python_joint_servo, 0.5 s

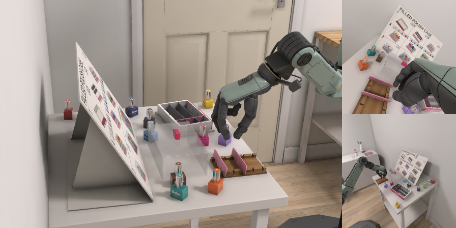R joints -29 -3 127 -27 -91 34, 504 140 85, 8 -3 -100, 97 -24 8, 8, tips 19 42 148, 31 70 150, 9 69 150, -13 48 80. Torso joints 638. Base. Camera 916 1152 632, -22 -88 -42, -97 23 2
arm.servo_j([-0.505, -0.044, 2.208, -0.476, -1.592, 0.599])
arm.gripper.move(0.008)
arm.move_thumb(0.019, 0.042, 0.148)
arm.move_index(0.031, 0.070, 0.150)
arm.move_middle(0.009, 0.069, 0.150)
arm.move_ring(-0.013, 0.048, 0.080)
torso.move(0.638)
base.move(0.000, 0.000, 0.000)

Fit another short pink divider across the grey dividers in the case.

arm.servo_j([-0.516, -0.087, 2.178, -0.336, -1.450, 0.452])
arm.move_index(0.031, 0.069, 0.150)
arm.move_middle(0.009, 0.070, 0.150)
